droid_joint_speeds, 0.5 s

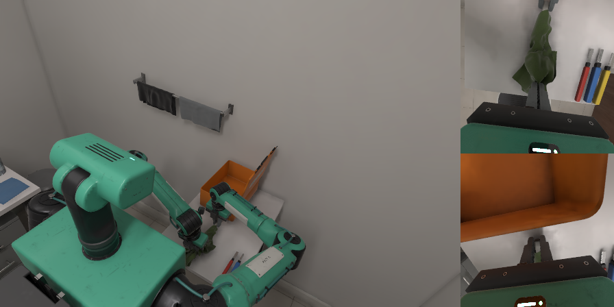R joints 71 18 -90 87 72 -83 73, 583 -13 27, 1 0 -100, -3 -100 0, 12. L joints 74 16 -98 122 -121 90 -71, 398 -23 76, 20 -3 -98, 1 -100 3, 2. Torso joints 651. Base. Camera -135 -372 1063, 72 34 -61, 49 -86 10

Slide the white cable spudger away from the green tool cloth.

[0.01, 0.00, 0.01, -0.03, 0.01, 0.00, -0.04, 0.93, 0.00, 0.00, 0.00, 0.00, 0.00, 0.00, 0.00, 0.97, 0.000, 0.000, 0.000, 0.000]
